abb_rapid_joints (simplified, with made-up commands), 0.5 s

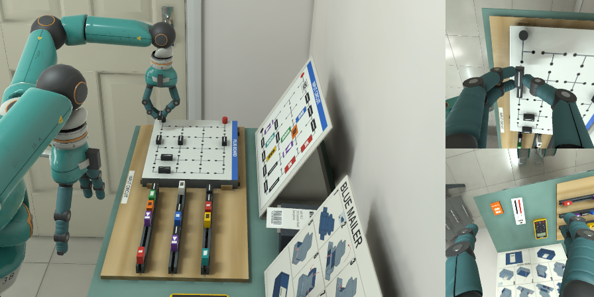R joints 148 71 -74 107 131 -107 -14, 372 -146 305, 0 0 -100, 0 100 0, 126, tips 0 -75 146, 12 74 147, -12 74 147. L joints 102 129 -84 97 -71 90 0, 312 604 104, -6 -1 -100, 99 14 -6, 7, tips 0 12 143, 12 -13 145, -12 -13 145. Torso joints 390. Base. Camera 730 -906 931, -13 84 -52, 99 16 2
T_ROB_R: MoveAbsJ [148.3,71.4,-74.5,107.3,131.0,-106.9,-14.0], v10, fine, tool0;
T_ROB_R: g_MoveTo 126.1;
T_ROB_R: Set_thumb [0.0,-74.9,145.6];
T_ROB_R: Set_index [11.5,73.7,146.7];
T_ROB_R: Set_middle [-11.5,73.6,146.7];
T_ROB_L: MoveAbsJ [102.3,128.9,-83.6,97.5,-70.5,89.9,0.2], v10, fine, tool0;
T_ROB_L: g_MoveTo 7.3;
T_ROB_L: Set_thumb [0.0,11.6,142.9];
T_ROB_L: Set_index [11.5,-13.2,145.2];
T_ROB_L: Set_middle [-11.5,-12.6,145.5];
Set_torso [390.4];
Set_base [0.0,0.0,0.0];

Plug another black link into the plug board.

T_ROB_R: MoveAbsJ [148.5,71.4,-74.4,107.2,131.1,-107.1,-13.9], v10, fine, tool0;
T_ROB_L: MoveAbsJ [103.2,128.0,-88.4,98.4,-71.4,86.3,-0.3], v60, fine, tool0;
T_ROB_L: g_MoveTo 0.0;
T_ROB_L: Set_thumb [0.0,-15.4,127.9];
T_ROB_L: Set_index [11.5,10.9,133.2];
T_ROB_L: Set_middle [-11.5,11.9,133.0];
Set_torso [389.5];
Set_base [-0.1,-0.2,0.0];
